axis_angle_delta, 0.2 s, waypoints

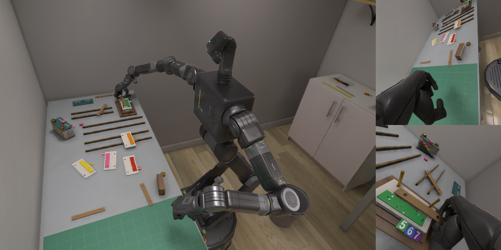R 359 -730 853, 2 0 -100, 100 1 2, 5, tips 18 32 106, 18 61 108, 7 44 69, -9 40 61, -21 40 55. L 328 379 966, 0 0 -100, -64 77 1, 13, tips 17 -27 106, 17 -67 108, 6 -43 74, -10 -40 66, -21 -39 60. Base. Camera 576 853 1811, -35 -72 -61, -92 39 6

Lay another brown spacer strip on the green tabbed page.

right position: 0.0 0.0 2.0; rotation: -0.95 0.27 -0.15 0.2; gripper: 0.0; thumb: 0.0 0.3 -0.1; index: 0.1 -0.4 -0.2; middle: 0.0 0.0 -0.2; ring: 0.0 0.0 -0.2; little: 0.0 0.0 -0.1
left position: 0.0 0.1 0.0; rotation: 0.13 -0.99 -0.01 0.4; gripper: 1.3; thumb: 0.0 0.1 0.1; index: 0.0 0.0 0.1; middle: 0.0 0.0 0.0; ring: 0.0 -0.1 -0.1; little: 0.0 0.0 -0.1
base: 0.0 0.0 0.0
